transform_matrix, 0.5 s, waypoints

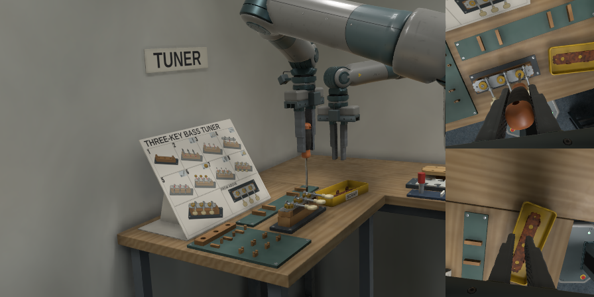R 475 -414 127, 0 0 -100, -99 14 0, 18. L 506 -167 205, 0 0 -100, -30 -95 0, 33. Base. Camera 67 1153 475, 47 -86 -19, -88 -46 -6
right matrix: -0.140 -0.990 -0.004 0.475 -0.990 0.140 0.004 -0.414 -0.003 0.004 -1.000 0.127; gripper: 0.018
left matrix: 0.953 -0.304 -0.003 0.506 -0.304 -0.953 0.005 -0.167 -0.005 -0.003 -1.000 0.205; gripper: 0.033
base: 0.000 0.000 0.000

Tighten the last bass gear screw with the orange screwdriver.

left matrix: 0.909 0.416 -0.007 0.507 0.416 -0.909 -0.004 -0.167 -0.008 0.001 -1.000 0.199; gripper: 0.023
